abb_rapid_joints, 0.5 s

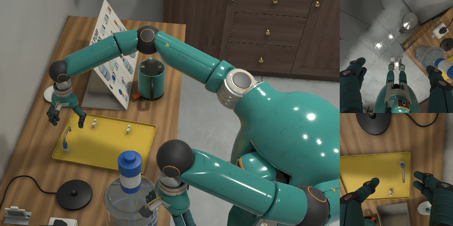R joints 96 90 -112 62 119 -73 34, 435 -624 164, 1 1 -100, 65 -76 0, 74, tips 0 -46 146, 12 45 147, -12 45 146. L joints 124 31 -74 50 -70 111 -39, 506 32 444, 0 0 -100, 0 -100 0, 126, tips 0 75 145, 12 -74 147, -12 -74 147. Torso joints 484. Base. Camera 872 440 1364, -45 -53 -72, -79 62 4
T_ROB_R: MoveAbsJ [96.2,89.8,-112.2,62.0,119.2,-72.6,33.6], vmax, fine, tool0;
T_ROB_R: g_MoveTo 74.4;
T_ROB_R: Set_thumb [0.0,-46.2,145.8];
T_ROB_R: Set_index [11.5,45.5,146.6];
T_ROB_R: Set_middle [-11.5,45.0,146.5];
T_ROB_L: MoveAbsJ [124.2,31.3,-73.9,50.3,-69.5,110.5,-39.5], vmax, fine, tool0;
T_ROB_L: g_MoveTo 126.1;
T_ROB_L: Set_thumb [0.0,75.1,145.4];
T_ROB_L: Set_index [11.5,-74.0,146.6];
T_ROB_L: Set_middle [-11.5,-74.0,146.6];
Set_torso [483.7];
Set_base [0.0,0.0,0.0];

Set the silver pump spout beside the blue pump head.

T_ROB_R: MoveAbsJ [85.1,84.8,-110.2,51.8,124.9,-67.8,25.4], vmax, fine, tool0;
T_ROB_R: g_MoveTo 74.6;
T_ROB_R: Set_index [11.5,45.2,146.6];
T_ROB_L: MoveAbsJ [124.1,31.2,-73.9,50.3,-69.5,110.5,-39.5], vmax, fine, tool0;
Set_base [-0.1,0.1,0.0];
